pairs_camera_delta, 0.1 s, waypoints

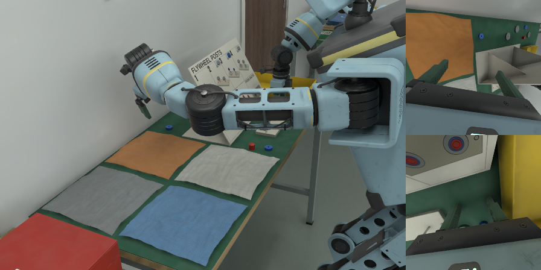R 313 -123 1756, 5 89 46, 47 -42 77, 60. L -139 -107 1388, 18 52 84, 62 -72 31, 110. Base. Camera 721, -4 -89 -46

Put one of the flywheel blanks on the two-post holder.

R: position x=+6 y=-18 z=-21 rotation rx=-0.4 ry=-8.5 rz=-4.2 | L: position x=+0 y=+0 z=+0 | base forward=+0 left=+0 turn_left=+0.0
